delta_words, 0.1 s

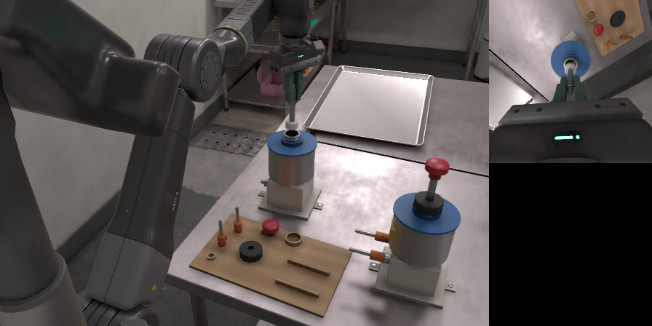R 99 474 1006, 0 100 0, -84 0 -54, 13. Base. Camera 791, -2 55 84, 100 4 0

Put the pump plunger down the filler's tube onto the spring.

R right 1 down 6 near 2 close 5 B500500500
